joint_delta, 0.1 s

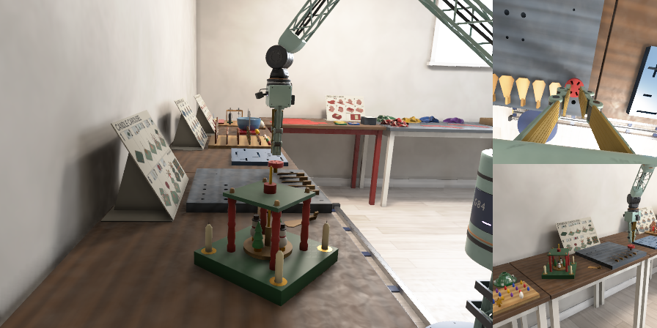R joints 26 43 99 0 39 -28, 748 -347 126, 0 0 -100, 3 -100 0, 23. Torso joints 149. Camera 917 1035 381, -4 -97 -22, -100 3 3

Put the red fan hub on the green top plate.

R500503504499491501500
